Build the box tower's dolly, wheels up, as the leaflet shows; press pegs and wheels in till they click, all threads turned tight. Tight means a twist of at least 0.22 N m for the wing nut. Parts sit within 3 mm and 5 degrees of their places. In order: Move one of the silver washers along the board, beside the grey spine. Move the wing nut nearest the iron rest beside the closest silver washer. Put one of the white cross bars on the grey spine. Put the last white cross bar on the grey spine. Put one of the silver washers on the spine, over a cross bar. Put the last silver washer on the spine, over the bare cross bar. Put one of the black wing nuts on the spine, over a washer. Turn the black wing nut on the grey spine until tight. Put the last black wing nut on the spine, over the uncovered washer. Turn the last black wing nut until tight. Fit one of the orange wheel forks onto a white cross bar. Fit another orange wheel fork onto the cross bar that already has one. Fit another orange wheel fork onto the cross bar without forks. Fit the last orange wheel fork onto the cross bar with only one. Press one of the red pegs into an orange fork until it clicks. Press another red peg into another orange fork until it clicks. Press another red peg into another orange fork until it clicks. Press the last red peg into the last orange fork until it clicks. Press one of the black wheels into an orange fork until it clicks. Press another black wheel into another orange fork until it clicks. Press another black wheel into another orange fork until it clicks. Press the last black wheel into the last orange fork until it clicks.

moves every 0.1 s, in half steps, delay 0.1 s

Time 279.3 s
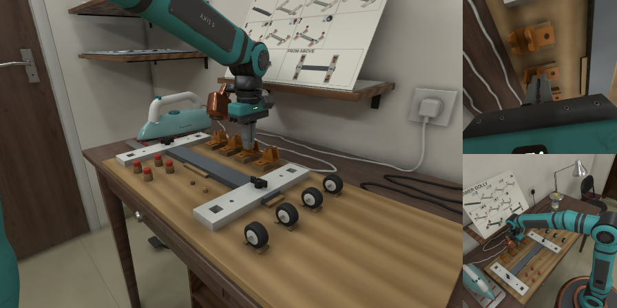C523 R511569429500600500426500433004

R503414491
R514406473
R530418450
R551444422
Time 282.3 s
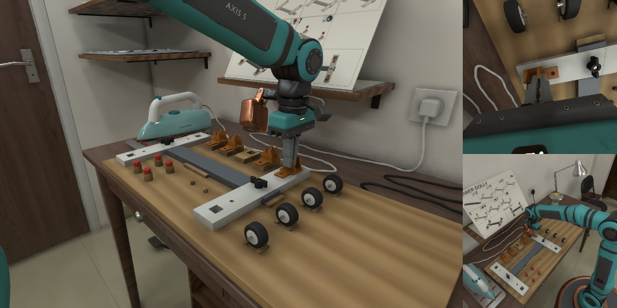C523 R533569397500600501426501433004

hold
R500500498500500500510
R500500498500500500509
hold
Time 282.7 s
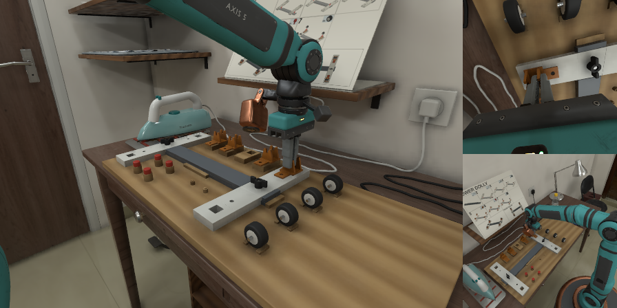C523 R533569397500600501426500433014

hold
R498494500
R498482500
R496466503
R489446516
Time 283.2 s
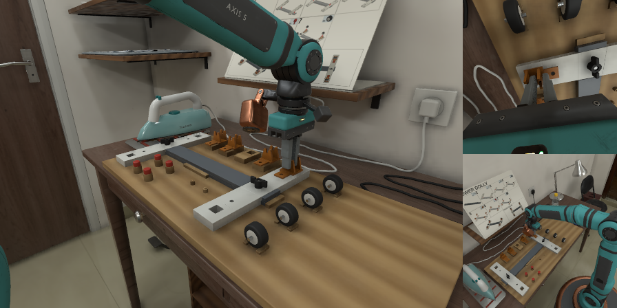C523 R533569397500600501426500433013

R478436534
R464444563
R454462583
R450480588
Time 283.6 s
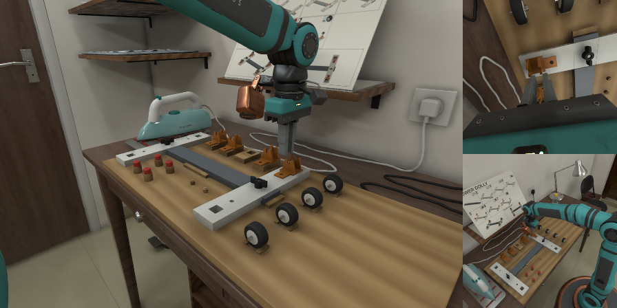C523 R529560403500600501426501433013

R455492579
R467508554
R479518532
R490522514
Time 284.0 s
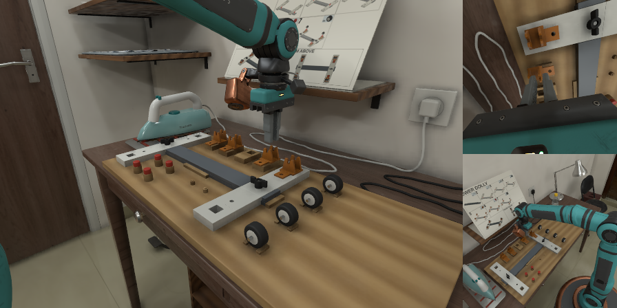C523 R523559414500600500426500433013

R495518505
hold
hold
hold
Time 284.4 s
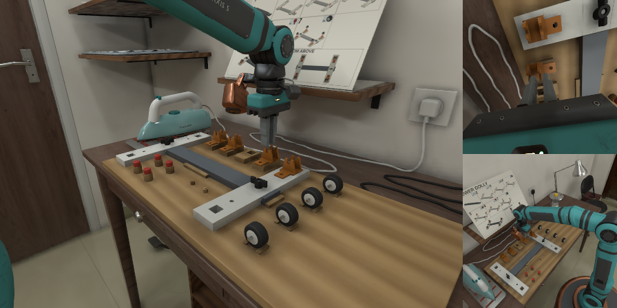C523 R522562416500600500426500433013

hold
R500512498
R500524498
R500536498
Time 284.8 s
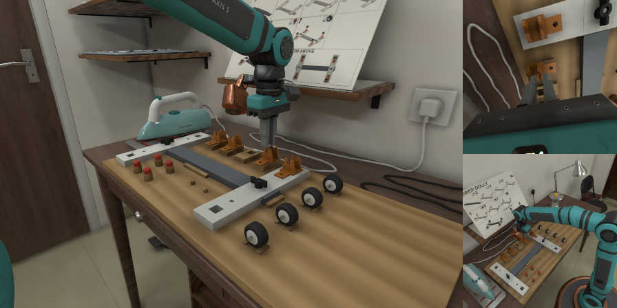C523 R522564416500600501426500433013

R498536498
R498528498
R498518498
hold
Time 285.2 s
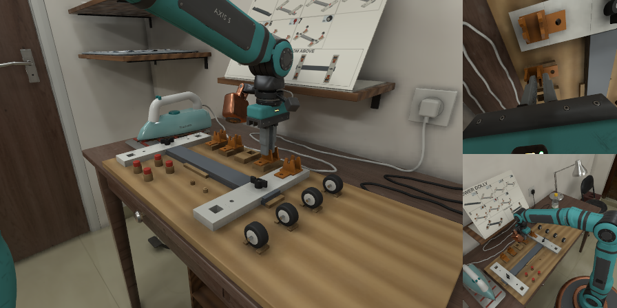C523 R522569416500600501426500433013

R500502498500500500487
hold
R500498498
hold
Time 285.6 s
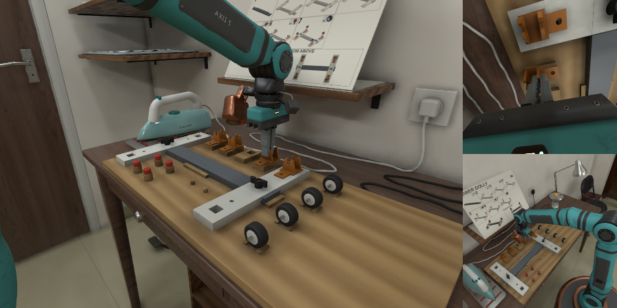C523 R522570416500600500426500433004

R500496498
R500482498
R497462496500502500500
R494438489500514500500
R488424478500530500500
R482434465500556500500
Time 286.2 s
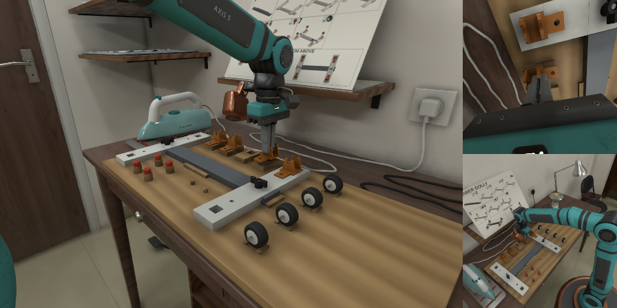C523 R522565416500600500424500435004

R475454450500578500500
R469474438500598500500
R464486431500610500500
R461490428500616500500
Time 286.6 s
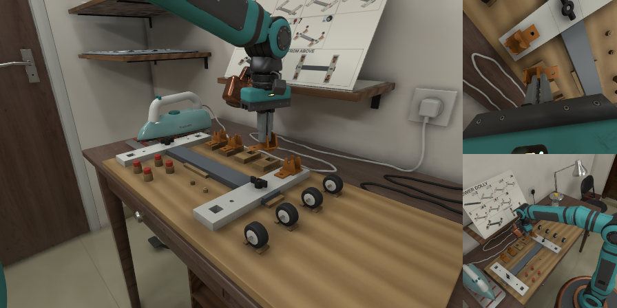C523 R519558410500600500407500465004

R461492426500618500500
R461492426500620500500
R461492426500620500500
R460494424500620500500
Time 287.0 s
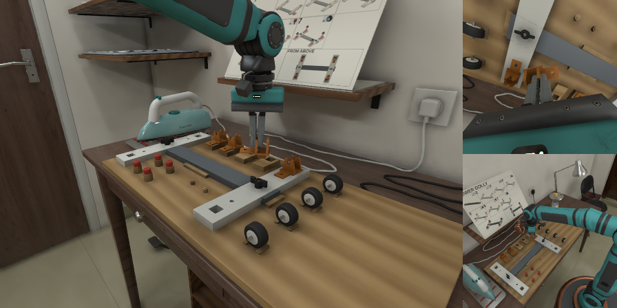C523 R512557397500600500406500534004

R461492426500620500500
R461494426500620500500
R461494426500620500500
R461492426500620500500
